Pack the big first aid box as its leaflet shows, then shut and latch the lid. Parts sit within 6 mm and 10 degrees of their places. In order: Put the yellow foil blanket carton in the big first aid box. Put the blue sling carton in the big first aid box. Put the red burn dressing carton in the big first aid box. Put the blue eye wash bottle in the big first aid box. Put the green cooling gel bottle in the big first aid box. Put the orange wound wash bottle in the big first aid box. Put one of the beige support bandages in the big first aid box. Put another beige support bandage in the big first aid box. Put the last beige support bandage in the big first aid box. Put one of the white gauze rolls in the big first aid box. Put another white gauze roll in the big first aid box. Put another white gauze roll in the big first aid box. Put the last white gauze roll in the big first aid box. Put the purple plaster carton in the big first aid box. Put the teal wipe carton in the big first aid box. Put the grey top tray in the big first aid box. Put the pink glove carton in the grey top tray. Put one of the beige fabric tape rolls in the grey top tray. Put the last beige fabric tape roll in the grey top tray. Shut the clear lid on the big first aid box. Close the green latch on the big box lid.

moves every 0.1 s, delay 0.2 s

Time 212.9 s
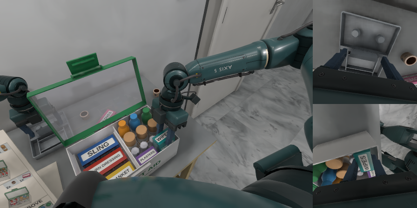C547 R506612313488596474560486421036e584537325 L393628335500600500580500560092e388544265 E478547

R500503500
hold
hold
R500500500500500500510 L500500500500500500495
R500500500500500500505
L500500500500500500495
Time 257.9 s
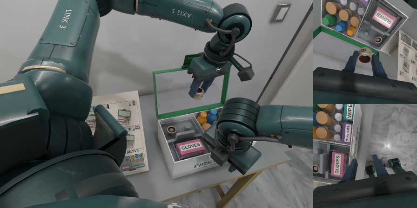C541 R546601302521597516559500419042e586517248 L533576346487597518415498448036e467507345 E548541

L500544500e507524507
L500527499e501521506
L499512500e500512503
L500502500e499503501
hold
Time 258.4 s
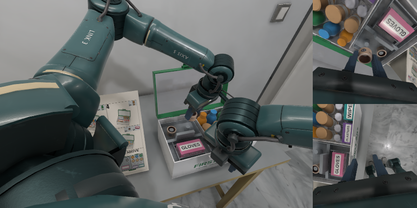C541 R546601302521597516559500419042e586517248 L533601346485597519419499441036e472521349 E548541

hold
hold
L498508500499500500500
L496516500499501500500
L496522500499501500500
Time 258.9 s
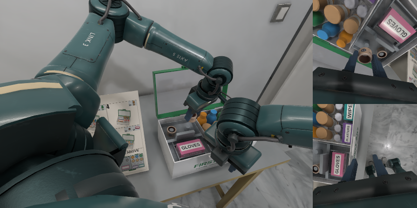C541 R546601302521597516559500419042e586517248 L533602346485597519419499441036e472521349 E548541

L498523500
L500522500
L500519500e503513502
L500517499e502515502
L500515500e500515502
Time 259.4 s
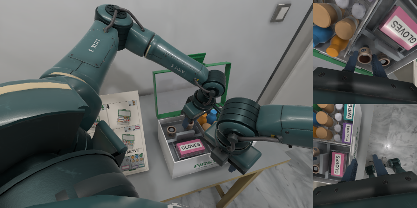C541 R546601302521597516559500419042e586517248 L532613346485597517418498442036e473526350 E548541

L500509500e500508501
hold
hold
hold
R502500498502502505500 L500500500500500500510
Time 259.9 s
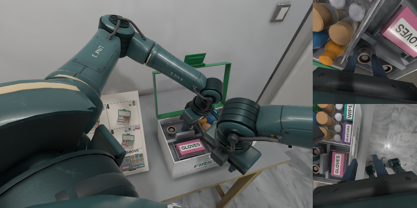C541 R546601302521597516559500419042e586517248 L532618346486597517419498442036e473532351 E548541

R505501497505504511500 L500500500500500500506
R507501496507506518500
R506501496507507521500 L500499499
R506500496507507523500 L501492498
R505499496507507524500 L502483497
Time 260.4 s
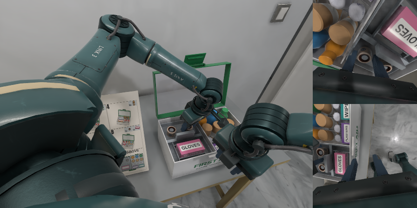C541 R548601301504597522552517416042e594519241 L532618346486597517419498442042e473532351 E548541

R505499496506507524500 L503473498
R504499496505507524500 L502466499500501500500
R504498496505507525500 L500459500499506501500
R505498496504507525500 L498455502498512502500
R506498496504506524500 L497452503497520503500
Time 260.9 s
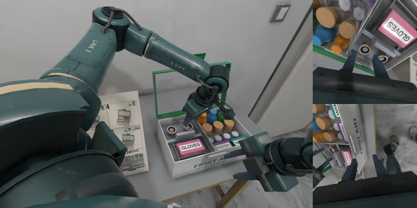C541 R551600298467588534528544414042e610532223 L532605345486597518418499443042e471527351 E548541

R506497497503505523500 L494454505497525504500e485480495
R505497497502504519500 L491457508497529505500e483483495
R504498497501503514500 L489460509497530505500
R502499498501501508500 L487464510497532505500
L486468511497532506500
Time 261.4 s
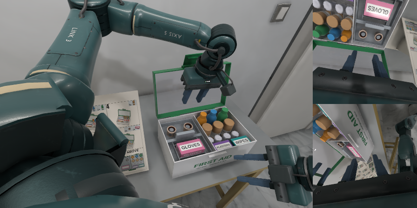C541 R554598297440567543500554416042e616548206 L529581348488598519402491482042e463518349 E548541

L485472512497533506500
L484477513497534506500
L483482515497535506500
L481487516497535507500
L480492516497535507500e479505497
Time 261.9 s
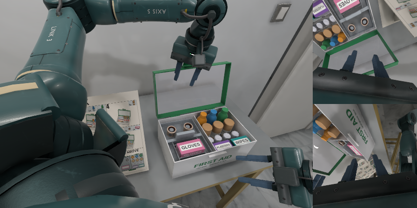C541 R554598296437564544497554416042e616552203 L522566354491597520410483541042e453516347 E548541

L479496516498534506500e478506496
L478499517498533506500
L478499518498532506500
L480498516499526505500
L484496512500519504500
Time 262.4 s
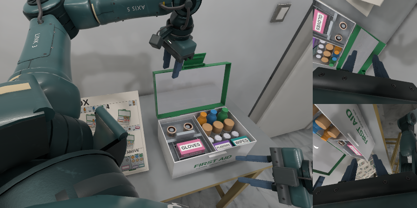C541 R554599296437564544497554416042e616552203 L511563363493597521453478585042e442520346 E548541

L491497507500510502500
hold
L500500500
hold
hold
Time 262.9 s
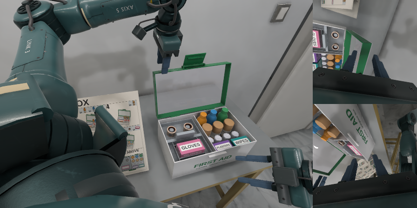C541 R554599296437564544497554416042e616552203 L505562367494597522474477594042e436524344 E548541

hold
R500500500500500500495 L501506502
L501513504500501500500
L500517505
R500500500500500500495 L500516504500500500500
L500515504
R500500500500500500495 L501515504
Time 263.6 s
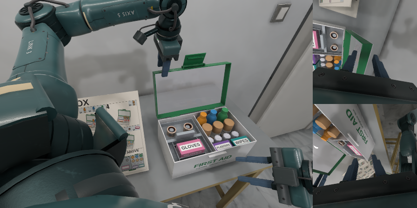C541 R554599296437564544497554416037e616552203 L505566369494597522475477594042e436525345 E548541

L500516504
R500500500500500500495 L501515502
L503506491502500500500
R500500500500500500495 L507497478504500501500e503492500
L510493465505500501500
